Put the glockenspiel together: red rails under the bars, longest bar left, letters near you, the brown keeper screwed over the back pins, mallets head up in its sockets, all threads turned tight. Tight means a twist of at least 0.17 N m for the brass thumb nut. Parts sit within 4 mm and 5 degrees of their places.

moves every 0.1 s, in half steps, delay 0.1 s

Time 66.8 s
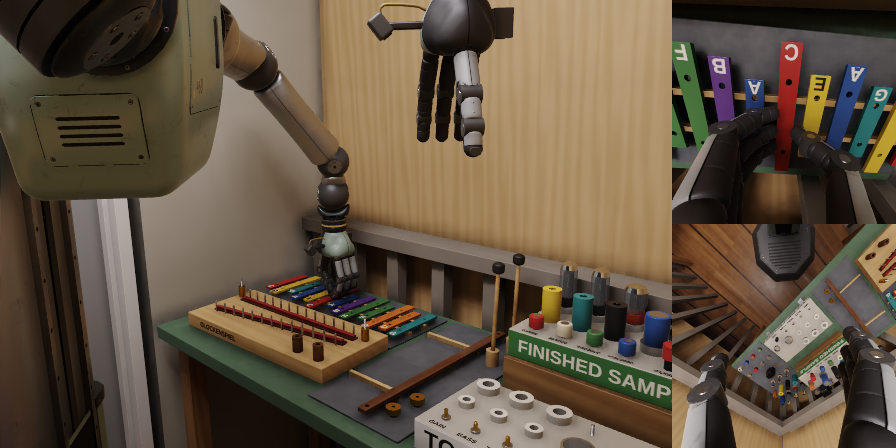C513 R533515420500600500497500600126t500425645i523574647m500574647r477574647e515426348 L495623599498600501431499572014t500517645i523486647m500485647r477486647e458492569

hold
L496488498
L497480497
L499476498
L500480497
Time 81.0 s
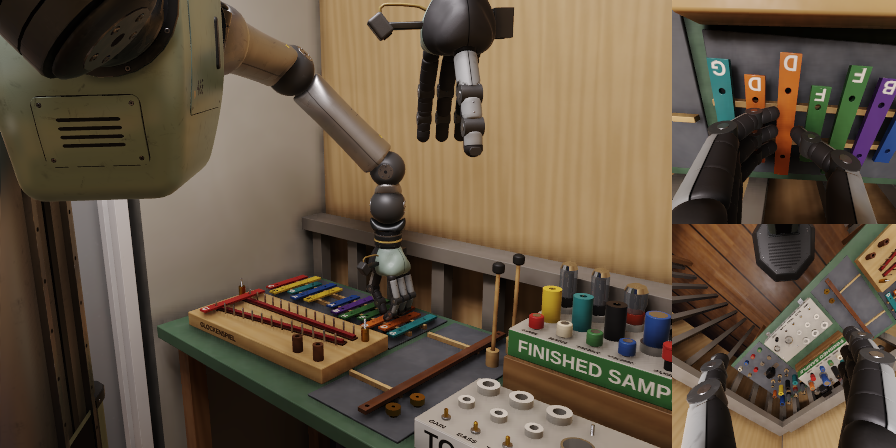C513 R533515420500600500497500600126t500425645i523574647m500574647r477574647e515426348 L525624566499600501432499573013t500517645i523486646m500486646r477485646e477495564

Lt500495500i500505500m500504500r500505500
hold
L497498500t500495500i500500499m500505500r500505500
Lt500494500i500499500m500505500r500499500
L497500500m500505500
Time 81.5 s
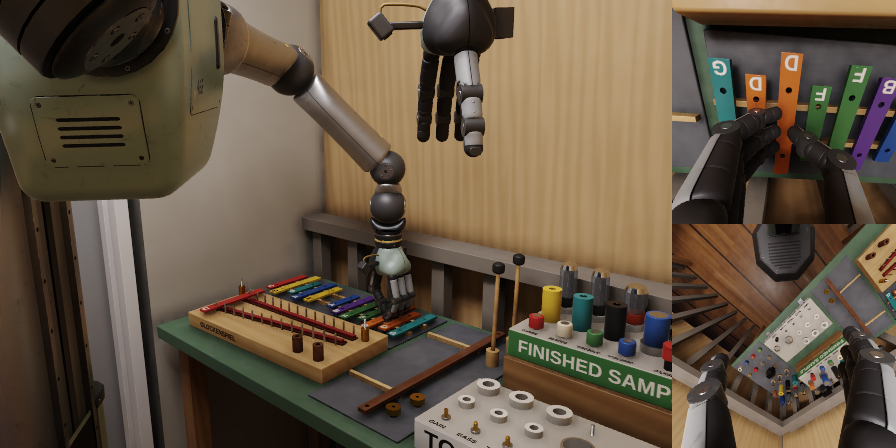C513 R533515420500600500497500600126t500425645i523574647m500574647r477574647e515426348 L525624566499600501432499573005t500512645i523488646m500489647r477489647e477495564

Lt500495500m500500499
Lt500498499i500501500m500502499r500502500
Lt500494497i500503499m500504498r500505499
Lt500492496i500505498m500507498r500507498
Lt500491495
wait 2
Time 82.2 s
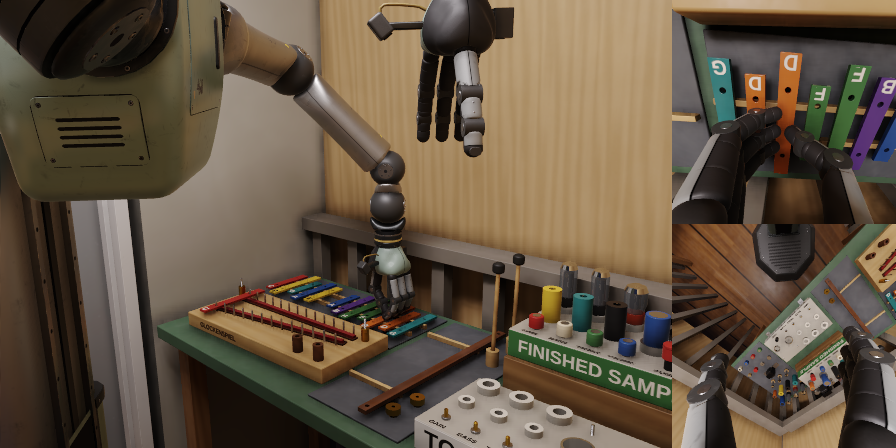C513 R533515420500600500497500600126t500425645i523574647m500574647r477574647e515426348 L525624566499600501432499573003t500510645i523489646m500489647r477489647e477495564

L497488500
L497470500
L494442500
L483422499
L449434501
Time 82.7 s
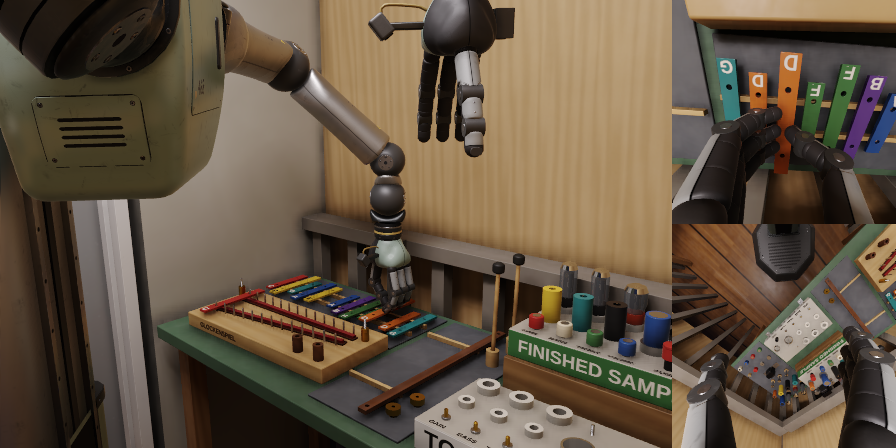C513 R534515420500600500497500600126t500425645i523574647m500574647r477574647e515426348 L524616567499600501432499573003t500510645i523489646m500489647r477489647e470490567

L414460507500498500500
L396482510
L393494509500498500500
L393498509
L394498508500498500500
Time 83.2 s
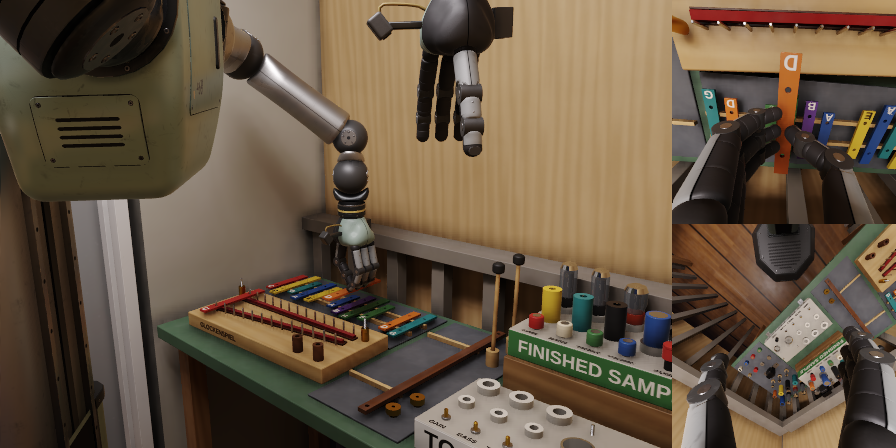C513 R533515420500600500497500600126t500425645i523574647m500574647r477574647e515426348 L500608569499600501431499572003t500510645i523489646m500489647r477489647e444485571

L393498507e411486491
L394498508500498500500e412488485
L394498508e415486483
L394498508498498501500e421480478
L388498510e424480475
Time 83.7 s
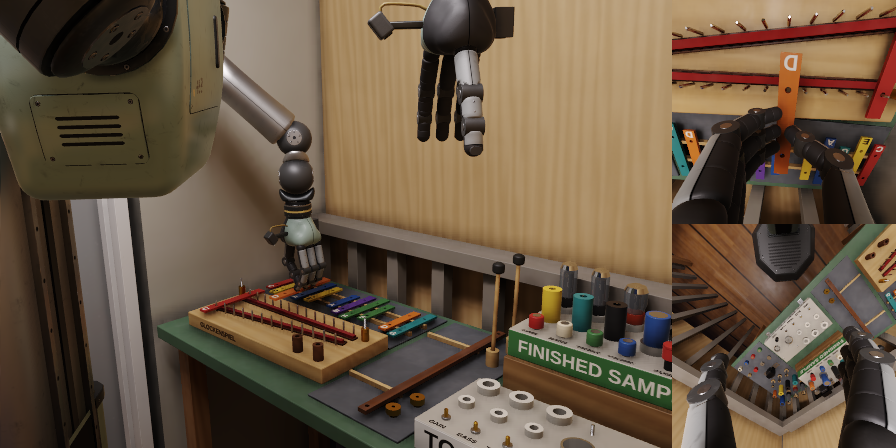C513 R533515420500600500497500600126t500425645i523574647m500574647r477574647e515426348 L474608571499600501430499571003t500510645i523489646m500489647r477489647e424481568

L394498508500498500500
L401498507
L410500505500498500500
L443506504e471494485
L476512502
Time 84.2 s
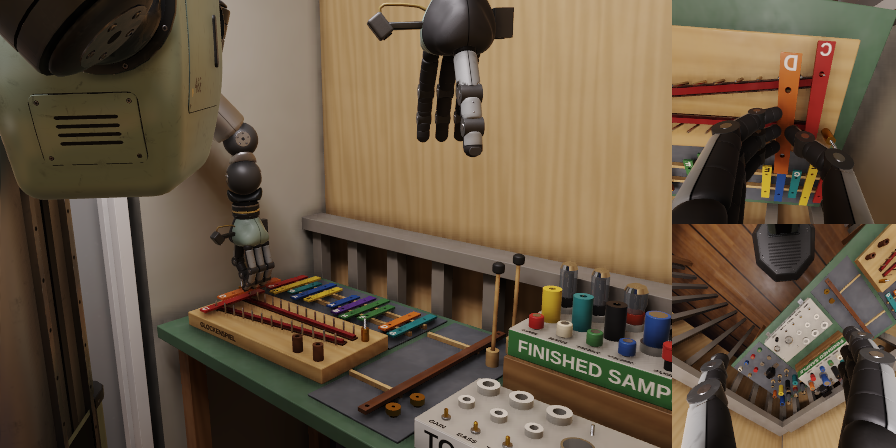C513 R533515420500600500497500600126t500425645i523574647m500574647r477574647e515426348 L446608573499600500428499570003t500510645i523489646m500489647r477489647e405475561

L492512499
L497506500
hold
L497498497
hold
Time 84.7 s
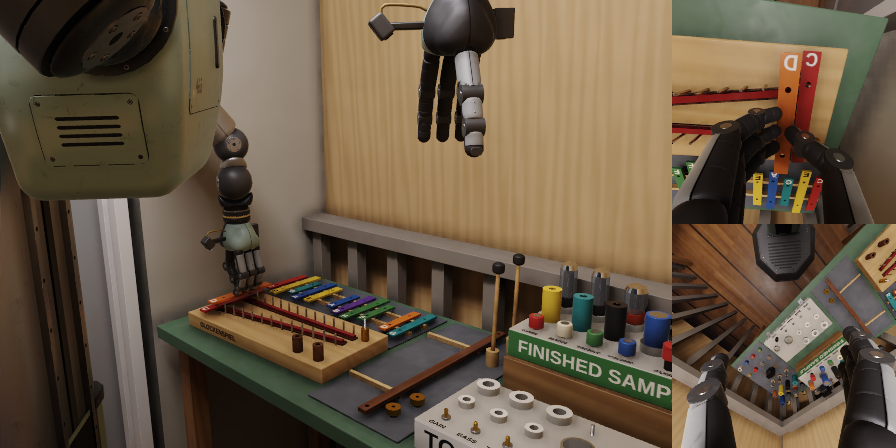C513 R534515420500600500497500600126t500425645i523574647m500574647r477574647e515426348 L443611574499600500428499570003t500510645i523489646m500489647r477489647e404476560

hold
hold
hold
L499506498500498500500
L499514498
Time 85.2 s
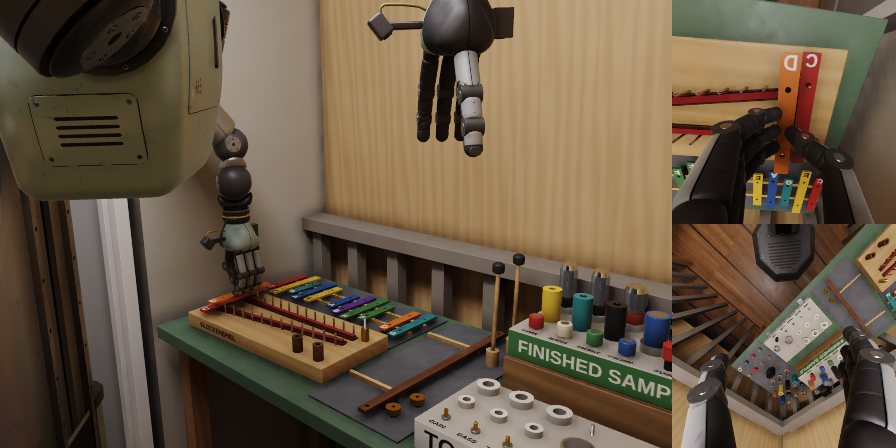C513 R533515420500600500497500600126t500425645i523574647m500574647r477574647e515426348 L443611574499600500428499569003t500510645i523489646m500489647r477489647e404476560

L499516498
L499516498
L499516498
L499512498
L499508498
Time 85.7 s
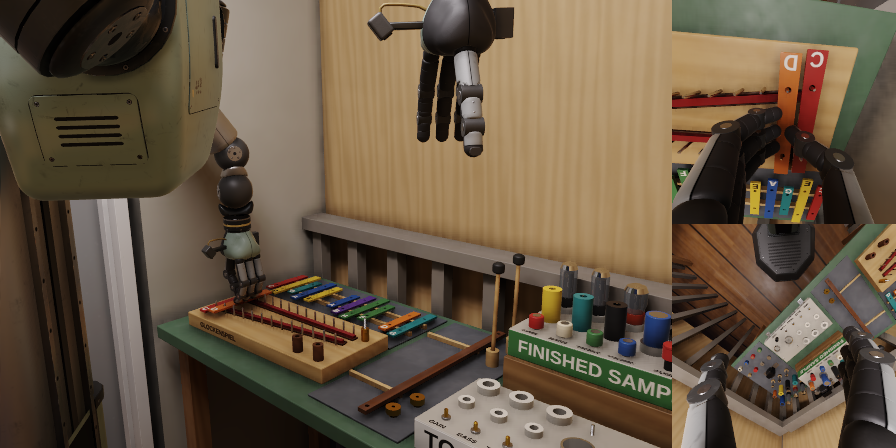C513 R533515420500600500497500600126t500425645i523574647m500574647r477574647e515426348 L443616574499600500428499569003t500510645i523489646m500489647r477489647e408479562

hold
L497500497
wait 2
Lt500492496i500503499m500505498r500505498
Lt500497498i500501500m500502499r500501499
Lt500503499i500498500m500498499r500498499
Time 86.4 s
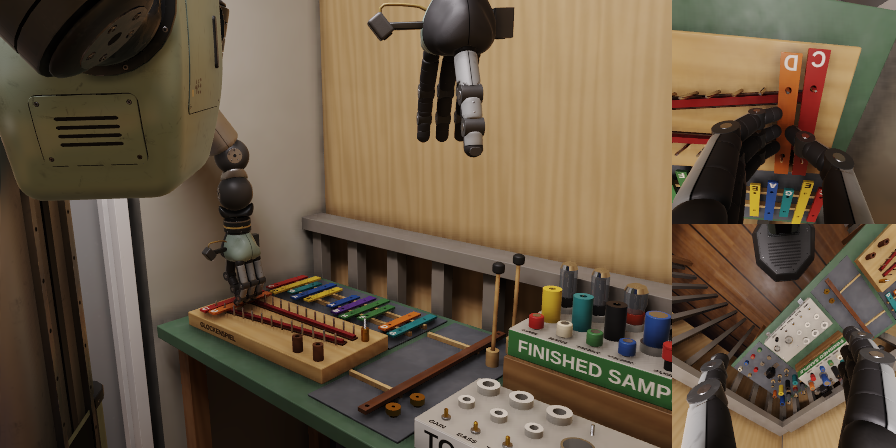C513 R533515420500600500497500600126t500425645i523574647m500574647r477574647e515426348 L443617574499600500428499569003t500510645i523489646m500489647r477489647e408479563

Lt500506500i500497501m500496500r500496500
Lm500496500
Lm500496500
L499492498t500503501i500499500m500498500
L499482498t500503501m500499500
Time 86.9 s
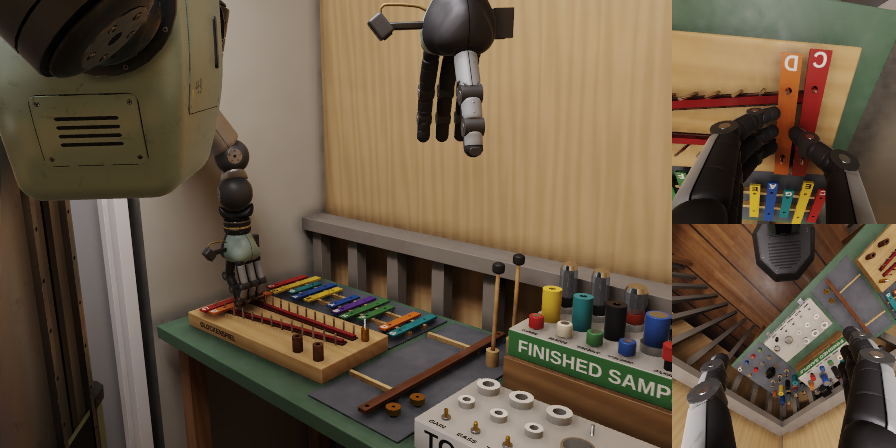C513 R533515420500600500497500600126t500425645i523574647m500574647r477574647e515426348 L443617574499600500428499569012t500515644i523487647m500485646r477486646e408479562

L501466502t500501500m500501500
L504446507e474478485
L515448530
L532468559502502499500
L546488579500504500500
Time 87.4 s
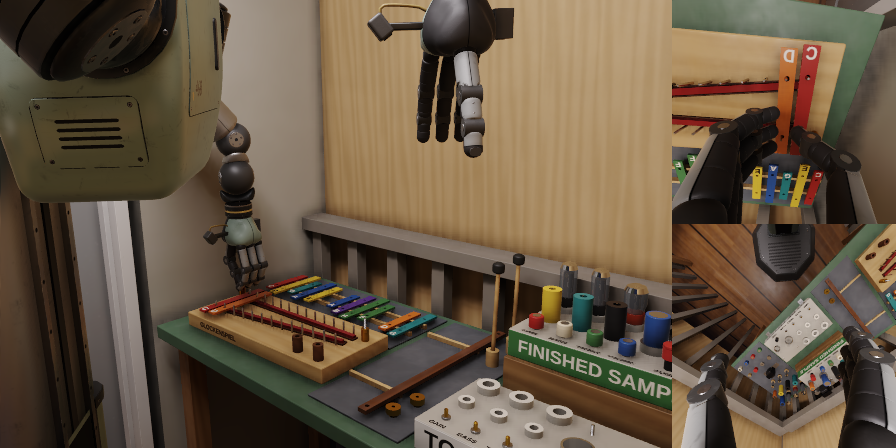C513 R533515420500600500497500600126t500425645i523574647m500574647r477574647e515426348 L444607577499600500427499569013t500516645i523486647m500486646r477486647e404475560

L548498585500504500500
L547500583
L545498585503502500500
L544496583503504500500
L546496582502504499500
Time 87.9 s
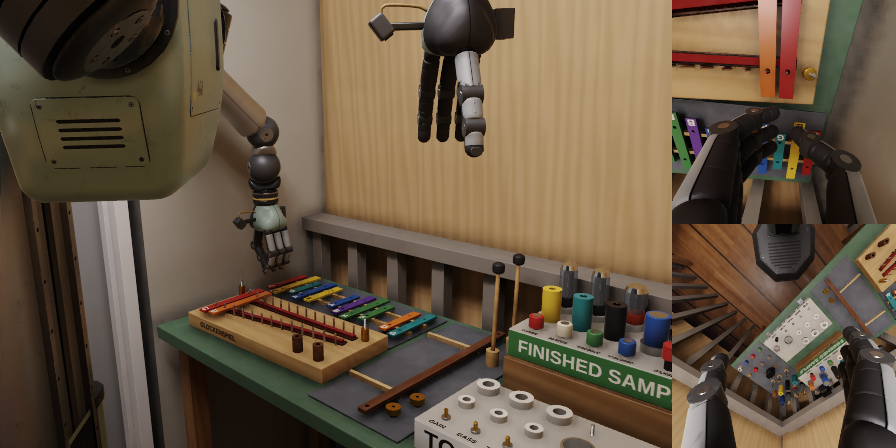C513 R534515420500600500497500600126t500425645i523574647m500574647r477574647e515426348 L457606600499600500429499571012t500516645i523486647m500486646r477486647e420478567

L544500580
L542508577501502502500
L534526563501504502500
L521548534
L506552513
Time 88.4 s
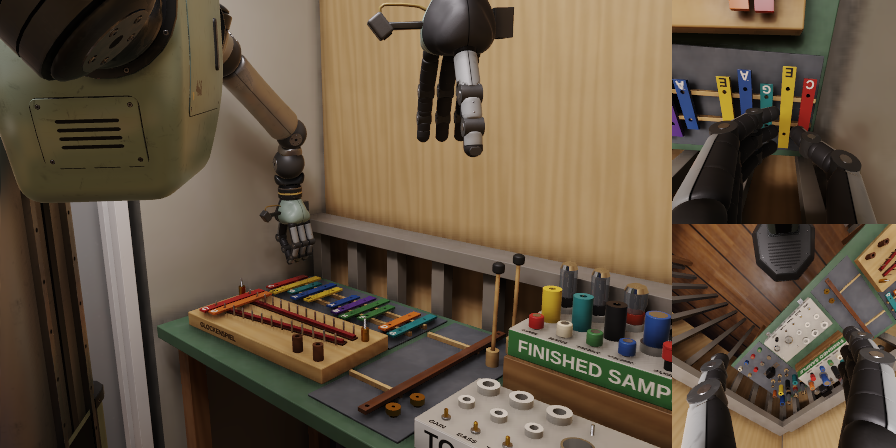C513 R533515420500600500497500600126t500425645i523574647m500574647r477574647e515426348 L469609622499600500432499573012t500516645i523486647m500486646r477486647e443486571

L497536500502500499500
L493518495
L495506497
L497502497
hold
